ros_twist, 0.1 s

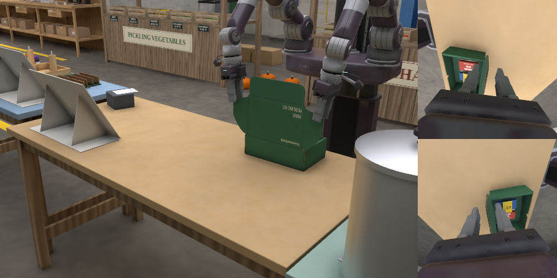R 526 -171 218, 3 16 -99, -100 0 -3, 36. L 523 175 217, 3 -15 -99, 100 1 2, 38. Base. Camera 1780 775 662, -71 -61 -36, -65 76 0

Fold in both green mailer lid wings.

right_twist: {linear: {x: 0.003, y: 0.018, z: -0.091}, angular: {x: 0.01, y: 0.09, z: 0.00}}
right_gripper: {position: 0.036}
left_twist: {linear: {x: -0.001, y: -0.014, z: -0.091}, angular: {x: -0.04, y: 0.08, z: 0.01}}
left_gripper: {position: 0.031}
cmd_vel: {linear: {x: 0.000, y: 0.000}, angular: {z: 0.00}}
